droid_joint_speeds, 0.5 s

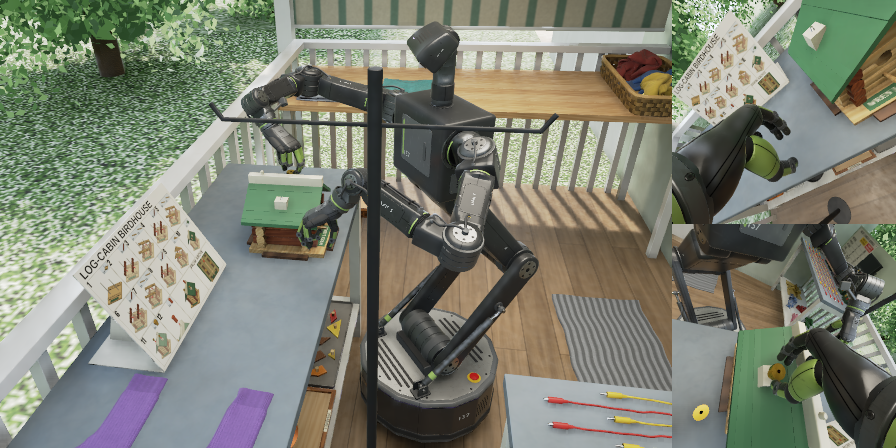R joints 106 47 -99 89 137 -86 -79, 431 -175 210, -1 1 -100, -50 86 1, 31, tips 15 24 124, 23 70 126, 6 70 125, -10 40 66, -22 39 59. L joints 69 50 -64 121 61 -75 33, 463 132 131, 3 3 -100, -84 54 -1, 37, tips 15 -21 124, 24 -73 125, 7 -73 125, -10 -40 66, -21 -39 60. Torso joints 385. Base. Camera 881 1273 942, -32 -79 -53, -92 39 -3

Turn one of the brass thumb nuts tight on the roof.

[0.05, -0.58, -0.19, -0.35, -0.17, -0.90, -1.73, 0.67, 0.000, 0.000, 0.000, 0.000, 0.000, 0.000, 0.000, 0.000, 0.000, 0.000, 0.000, 0.000, 0.000, 0.000, 0.000, -0.01, 0.00, 0.00, 0.01, -0.01, 0.00, 0.00, 0.61, 0.000, 0.000, 0.000, 0.000, 0.000, 0.000, 0.000, 0.000, 0.000, 0.000, 0.000, 0.000, 0.000, 0.000, 0.000, 0.003, 0.000, 0.000, 0.000]
